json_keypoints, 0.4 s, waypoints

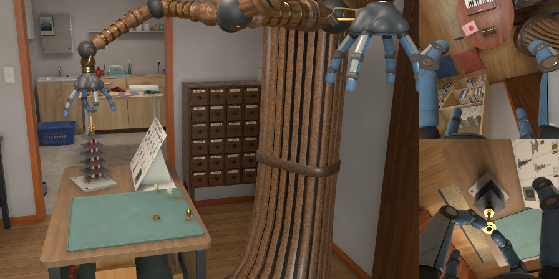R 481 -747 355, 0 -2 -100, 13 99 -2, 21, tips 0 -20 163, 116 0 177, 0 20 163, -116 0 177. L 471 564 607, 0 0 -100, 0 -100 0, 195, tips 0 110 179, 110 0 179, 0 -110 179, -110 0 179. Base. Camera 1467 983 721, -69 -67 -25, -70 72 1
{"right": {"points": [480.6, -744.5, 475.1, 478.1, -767.1, 355.5, 483.4, -726.8, 354.7], "thumb": [0.0, -20.2, 162.8], "index": [115.7, 0.0, 177.0], "middle": [-0.2, 20.1, 163.2], "ring": [-115.8, -0.1, 176.8]}, "left": {"points": [471.2, 563.9, 727.2, 471.2, 456.1, 607.2, 471.2, 671.5, 607.1], "thumb": [0.0, 109.8, 178.8], "index": [109.8, 0.0, 178.8], "middle": [0.0, -109.8, 178.8], "ring": [-109.8, 0.0, 178.8]}, "base": [0.0, 0.0, 0.000]}

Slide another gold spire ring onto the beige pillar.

{"right": {"points": [480.8, -746.0, 448.2, 479.3, -760.1, 328.3, 482.5, -734.8, 328.0], "thumb": [0.0, -14.7, 159.0], "index": [116.0, 0.0, 176.8], "middle": [-0.7, 11.8, 157.7], "ring": [-116.5, -0.1, 176.8]}, "left": {"points": [471.4, 563.6, 727.2, 471.4, 455.9, 607.2, 471.4, 671.3, 607.3]}}
